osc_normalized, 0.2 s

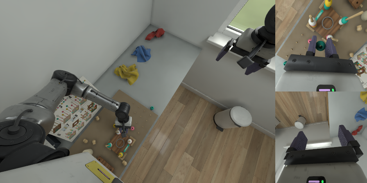R 611 -109 1448, 0 0 -100, 0 100 0, 94. L 205 137 1001, -45 -27 -85, -50 87 -1, 28. Base. Camera 207 32 1789, 31 21 -92, 56 -83 0

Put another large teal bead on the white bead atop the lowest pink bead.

[0.000, 0.000, 0.000, 0.000, 0.000, 0.000, -1.00, -0.175, 0.137, 0.056, 0.000, 0.000, 0.000, 0.58, 0.000, 0.000, 0.000]
